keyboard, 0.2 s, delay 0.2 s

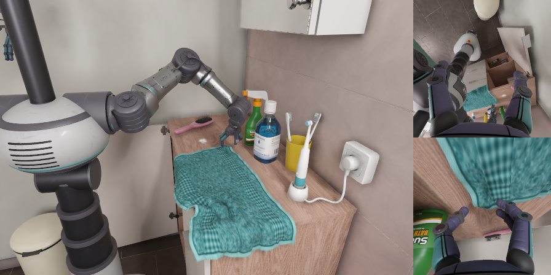R 80 427 841, -13 91 39, -98 -5 -21, 37, tips 0 -24 96, 8 24 97, -8 24 97. L -576 102 827, 0 100 0, 25 0 97, 83, tips 0 50 96, 8 -49 97, -8 -49 97. Camera 1290, 0 43 90, 100 1 0

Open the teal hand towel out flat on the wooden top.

R> d2 f12 s1 e1 j1 x2
